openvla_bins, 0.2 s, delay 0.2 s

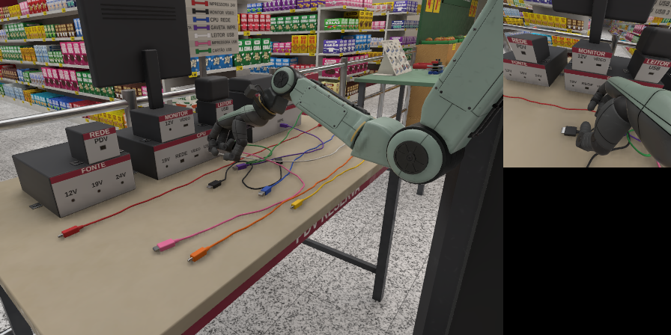R -82 -22 872, -34 94 6, -66 -28 70, 16, tips 22 32 129, 23 81 130, 8 52 89, -14 49 79. Base. Camera 365, -3 -93 -37

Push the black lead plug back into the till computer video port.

128 137 128 127 121 126 35 128 128 128 128 128 128 128 128 128 128 128 128 128 128 128
